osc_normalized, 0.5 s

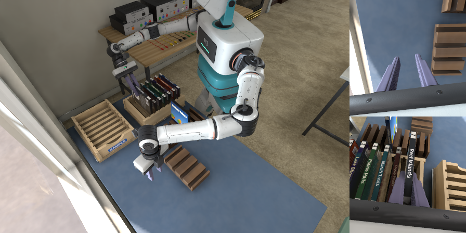R 505 -41 932, -28 64 -72, 92 39 0, 14. L 538 440 928, 0 0 -100, -85 -52 0, 38. Base. Camera 565 794 1693, -20 -61 -77, -95 32 -1

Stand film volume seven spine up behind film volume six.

[0.010, -0.011, -0.132, 0.016, 0.005, 0.001, 0.85, 0.000, 0.000, 0.000, 0.000, 0.000, 0.000, 0.41, 0.000, 0.000, 0.000]
